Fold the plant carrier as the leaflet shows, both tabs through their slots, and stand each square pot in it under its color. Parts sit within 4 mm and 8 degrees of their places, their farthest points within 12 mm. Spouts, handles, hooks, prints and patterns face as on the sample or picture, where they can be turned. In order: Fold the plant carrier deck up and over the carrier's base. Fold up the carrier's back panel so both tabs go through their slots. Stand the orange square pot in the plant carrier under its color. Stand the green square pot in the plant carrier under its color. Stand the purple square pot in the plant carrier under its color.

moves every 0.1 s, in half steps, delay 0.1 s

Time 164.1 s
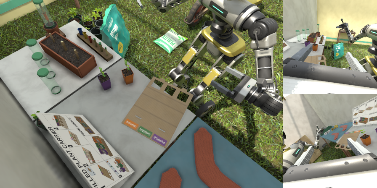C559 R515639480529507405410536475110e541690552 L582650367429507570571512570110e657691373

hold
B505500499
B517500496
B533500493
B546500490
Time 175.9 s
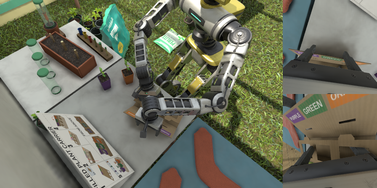C559 R518711357528585455417545534109e502664454 L510698329499600499414500551090e578663341

L516474524502500498500e516486488
L510486514e510486490
L504496506
hold
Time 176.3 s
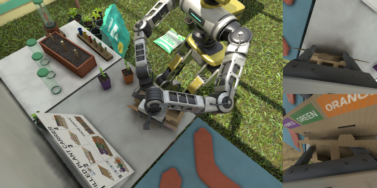C559 R518711357528585455417545534109e502664454 L512694333500600499414500551090e581661338

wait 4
L498504498
hold
L498504498
hold
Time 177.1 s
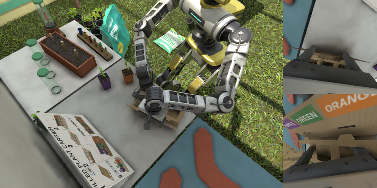C559 R518711357528585455417545534109e502664454 L512694333500600499414500551090e581661339

hold
R502518496500500494500 L502500504
R502518496502500494500 L506496508e508492494
R502520496504498494500 L510492516e514484490
R502520496504498494500 L514490522e518482488
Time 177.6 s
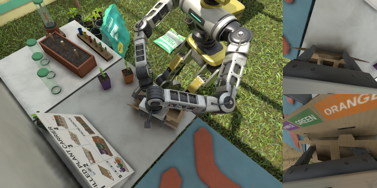C559 R518711357529585457418545535109e503664452 L513693335500600499414500551090e582659337

L515490526e520484488
L517492528e520484488
L517494528e518480488
L515496526e516482490
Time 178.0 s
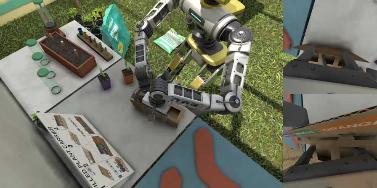C559 R518711356529586458418545536109e504663451 L518690342500600499414500551090e586655335

L514500524e514484492
L512500520e512488494
L510502514e512488494
L506502510502500500500e506490496
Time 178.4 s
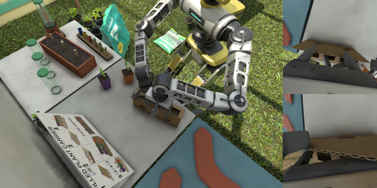C559 R518711356529586458418545536109e504663451 L520690345500600499414500551090e589652333

hold
R502518498
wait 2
R502512498 L498500498502500498480
R502504500 L498496496
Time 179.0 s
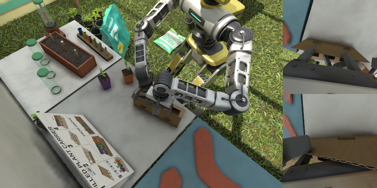C559 R518711356529586458418545536109e504663451 L520690346500600500414500550088e589652333

R500486506 L500484490e504482496
R496464514 L504472484e506472494
R488440524 L508464484e508472494
R479428532 L512462486e510472494
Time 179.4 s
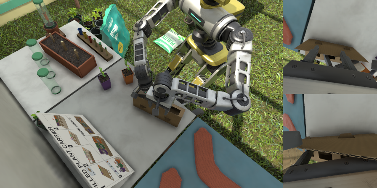C559 R517706358530585458419546535110e500661455 L521686344500600500414500550070e590647332

R475428538 L512468488e512474494
R475430542500504500500 L508478492e508478496
R479446552500510506500 L504490496
R485462564500514512500e461490561
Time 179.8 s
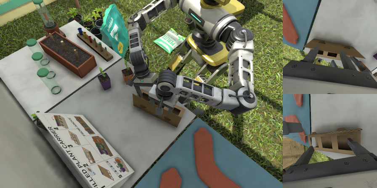C559 R511690368527586456419545538110e492656463 L523680341500600500414500550070e592643332

R491482572500520518500e465498565 L500500500
R493494576500526522500
R491500572500526524500
R485498566500526524500
